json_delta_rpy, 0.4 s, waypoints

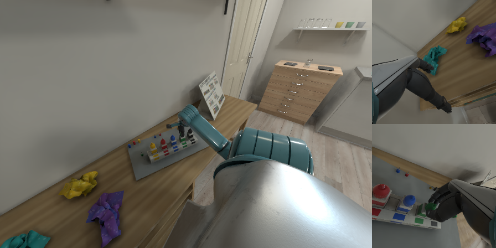R 398 -524 889, 1 0 -100, 63 -78 0, 17, tips 14 31 124, 24 63 125, 7 64 125. L 373 179 914, -6 0 -100, -100 0 6, 96, tips 15 12 123, 21 -106 124, 4 -106 125. Base. Head -60 38. Camera 113 -75 1371, 39 -68 -61, -87 -50 0

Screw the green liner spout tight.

{"right": {"position": {"x": 1.4, "y": 0.9, "z": 0.4}, "rotation": {"roll": -0.2, "pitch": 0.3, "yaw": -38.5}, "grip": 0.03, "thumb": {"thumb_x": 1.9, "thumb_y": 17.9, "thumb_z": -5.8}, "index": {"index_x": -1.2, "index_y": -8.4, "index_z": -2.4}, "middle": {"middle_x": -0.5, "middle_y": -8.8, "middle_z": -3.7}}, "left": {"position": {"x": 0.3, "y": -0.2, "z": 0.1}}, "base": {"forward": 0.0, "left": -0.2, "turn_left": 0.0}}
